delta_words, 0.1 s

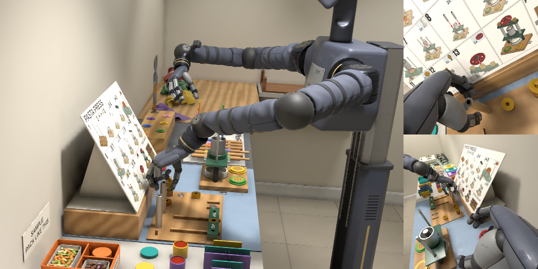R -24 464 1851, 49 73 -47, -69 0 -72, 62, tips 14 8 124, 24 85 125, 6 85 125, -10 40 66, -22 39 60. L -74 624 1410, -1 100 0, 100 1 8, 31, tips 15 -23 125, 24 -70 126, 6 -70 126, -10 -40 66, -22 -39 60. Base. Camera 1521, 2 31 95, 100 -6 0

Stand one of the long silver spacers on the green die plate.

R right 0t500500500i500500500m500500500r500500500l500500500 L right 0 close 9t500494500i500507500m500506500r500500500l501500500 B500500500
